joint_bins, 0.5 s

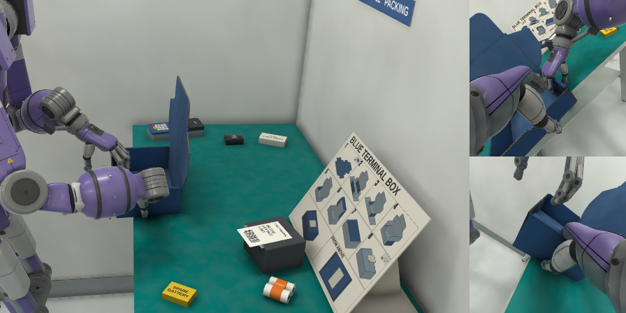R joints 27 27 -25 82 80 -75 -80, 383 -104 837, 0 22 -98, 0 98 22, 22, tips 15 39 124, 17 80 127, 4 73 126, -13 73 122. L joints 10 11 -56 129 -21 -86 38, 284 -47 932, 11 -4 -99, -96 26 -12, 77, tips 15 0 125, 21 -92 125, 4 -93 125, -13 -92 121. Torso joints 530. Base. Camera 337 -1369 1646, 20 87 -45, 98 -19 6

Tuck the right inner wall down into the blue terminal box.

128 128 128 128 128 128 128 29 128 128 128 128 114 125 128 128 128 128 128 128 114 140 153 133 123 122 149 149 128 121 128 128 134 128 128 132 128 128 132 128 128 128 128 128
